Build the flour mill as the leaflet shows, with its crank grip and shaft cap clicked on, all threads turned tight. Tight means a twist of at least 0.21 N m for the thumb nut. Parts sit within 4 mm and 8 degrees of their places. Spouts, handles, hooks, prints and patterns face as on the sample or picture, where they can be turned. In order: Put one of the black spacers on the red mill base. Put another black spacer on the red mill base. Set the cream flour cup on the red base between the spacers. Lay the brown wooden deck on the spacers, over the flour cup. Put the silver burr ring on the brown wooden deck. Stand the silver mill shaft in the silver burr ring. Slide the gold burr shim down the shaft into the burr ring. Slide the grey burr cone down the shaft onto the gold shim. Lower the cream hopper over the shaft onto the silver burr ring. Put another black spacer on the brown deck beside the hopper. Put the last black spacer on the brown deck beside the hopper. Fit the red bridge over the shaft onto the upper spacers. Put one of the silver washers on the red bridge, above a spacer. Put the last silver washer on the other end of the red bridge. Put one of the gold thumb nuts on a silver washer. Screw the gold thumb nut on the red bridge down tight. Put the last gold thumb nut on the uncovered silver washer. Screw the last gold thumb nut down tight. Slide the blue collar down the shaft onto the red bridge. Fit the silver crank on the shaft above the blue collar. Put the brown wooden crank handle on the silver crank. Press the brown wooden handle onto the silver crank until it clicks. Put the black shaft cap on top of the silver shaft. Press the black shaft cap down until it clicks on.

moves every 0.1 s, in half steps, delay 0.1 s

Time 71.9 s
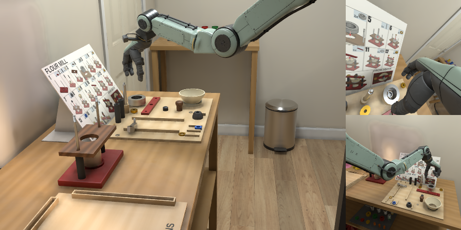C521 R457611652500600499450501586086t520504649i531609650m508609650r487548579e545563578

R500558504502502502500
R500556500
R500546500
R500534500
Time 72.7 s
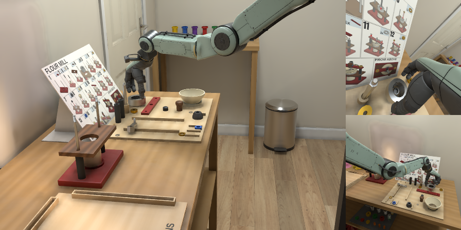C521 R457629654500600500451500587086t520504649i531609650m508609650r487548579e545562579

hold
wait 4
R500510500
R500520500
R500524500
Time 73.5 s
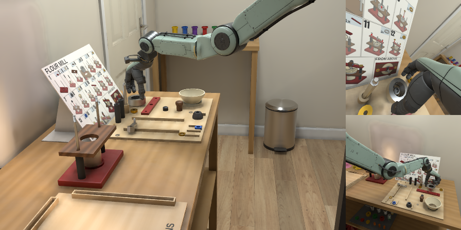C521 R457630654500600500451500587086t520504649i531609650m508609650r487548579e545562579

R498526500
R500524498
R500518498
R500510500
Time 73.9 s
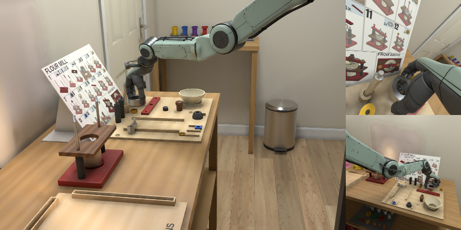C521 R457636653500600500451500587086t520504649i531609650m508609650r487548579e544561580

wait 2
Rt500502500i500498500m500498500
Rt500505500i500495500m500495500
Rt500505500i500495500m500495500
Rt500505500i500495500m500495500
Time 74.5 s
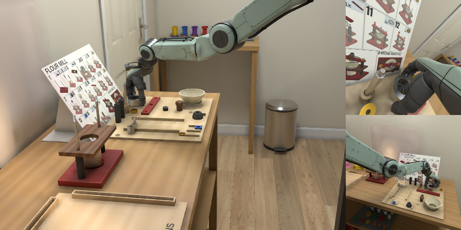C521 R457637653500600500451500587082t520505649i531606650m508607650r487548579e543560580

Rt500505500i500495500m500495500
Rt500505500i500495500m500495500
Rt500504500i500499500m500495500
Rt500504500m500495500
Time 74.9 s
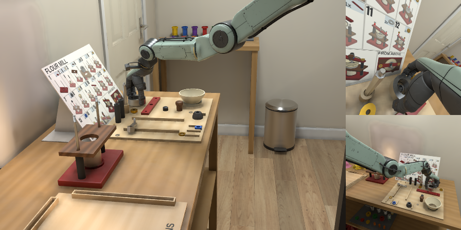C521 R457637654500600500451500587070t520512649i531601650m508600650r487548579e543560580

Rt500501500i500499500m501500500
Rt500515499i499491500m500494499r500501498
Rt502531495i499484499m500486497r500500496
Rt503542491i498479497m499480495
Rt503540491r500500497
Rt503542490i498477497m499479495r500500497
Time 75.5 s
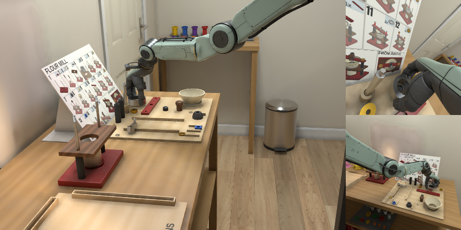C521 R457637653500600500451500587064t520515649i531599650m508598649r487548576e543561580

Rm500479495r500500497
Rr500501497
Rr500501497
R500496500
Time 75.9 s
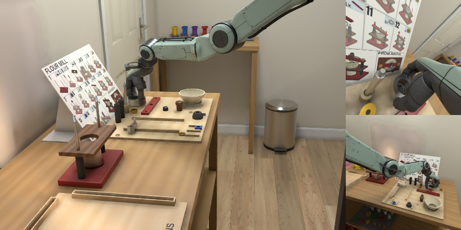C521 R457637654500600500451500587064t520515649i531598650m508598649r487549572e543560580

R500482500r500501497
R500462498
R498426498
R498398492r500502499
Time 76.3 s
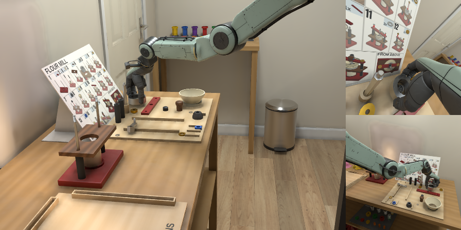C521 R457634653500600500451500587064t520515649i531598650m508597650r487550569e544562579

R497384480
R496386468
R493396454
R490406440
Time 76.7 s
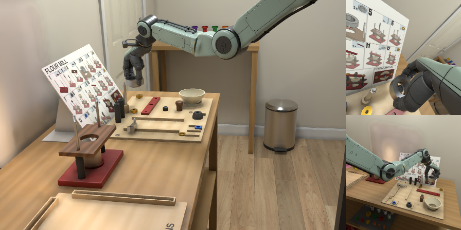C521 R456611649500600500451500587064t520515649i532598650m508597650r487552568e545565576

R487418425
R487430413
R486446403
R484458397
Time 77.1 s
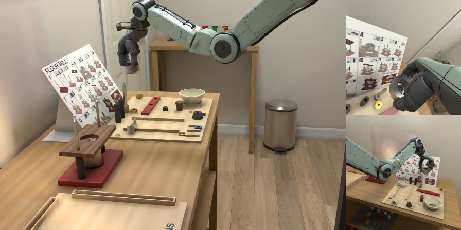C521 R454594634500600500451499587064t520515649i532598650m508597650r487552568e543567569

R484470395
R483476393
R483478391
R485480391
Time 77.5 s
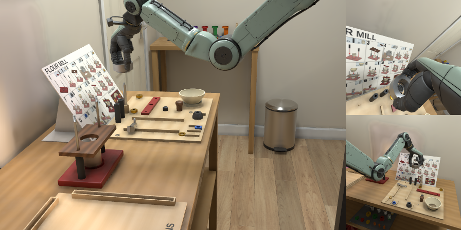C521 R450588611500600500451500587064t520515649i532598650m508597650r487552568e541569558

R485480393
R483480393
R483478393
R483480393
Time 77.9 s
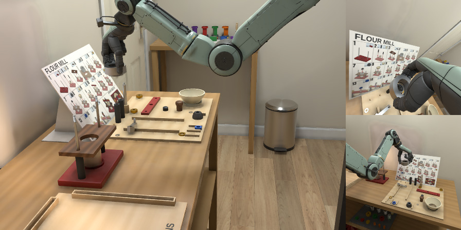C521 R446585587500600500451500587064t520515649i532598650m508597650r487552568e538570547

R485480393
R485480393
R485480393
R486480397
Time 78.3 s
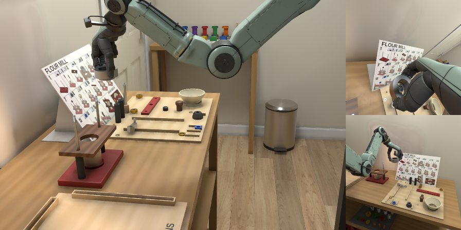C521 R442581563500600500451500587064t520515649i532598650m508597650r487552568e535569535

R486482397
R486488399
R486498405498498500500
R489512413t505542490
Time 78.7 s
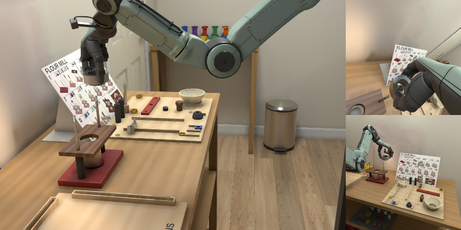C521 R439579540500600500451500587064t520515649i532598650m508597650r487552568e532564524

R489528423
R492538436
R495548452
R496554466
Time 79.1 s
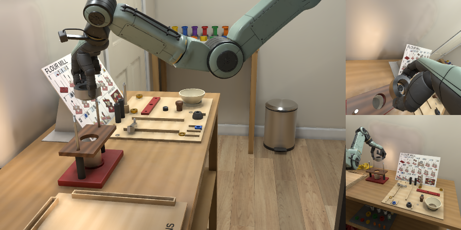C521 R436585522500600500451500587064t521515649i532598650m508597650r487552568e532563515

R499556478
R499554486
R502552492
R502548496
